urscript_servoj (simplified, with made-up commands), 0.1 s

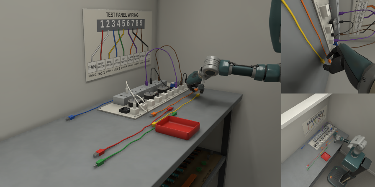R joints -5 36 -6 105 -12 -67 10, 471 -424 32, -3 -66 -75, 100 -3 -1, 12, tips 15 28 125, 15 66 126, 6 44 74, -10 40 66, -21 39 60. Torso joints 780. Base. Camera 13 854 399, 51 -81 -28, -85 -53 1
servoj([-0.0858, 0.6351, -0.1073, 1.8366, -0.2015, -1.1704, 0.1695])
rq_move(222)
set_thumb([0.015, 0.028, 0.125])
set_index([0.015, 0.066, 0.126])
set_middle([0.006, 0.044, 0.074])
set_ring([-0.010, 0.040, 0.066])
set_little([-0.021, 0.039, 0.060])
set_torso([0.780])
set_base([0.000, 0.000, 0.0000])

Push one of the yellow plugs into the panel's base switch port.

servoj([-0.0881, 0.6111, -0.1452, 1.7874, -0.3051, -1.1326, 0.1921])
rq_move(223)
set_thumb([0.014, 0.028, 0.125])
set_middle([0.006, 0.043, 0.074])
set_little([-0.021, 0.039, 0.059])
set_base([0.000, 0.000, -0.0002])
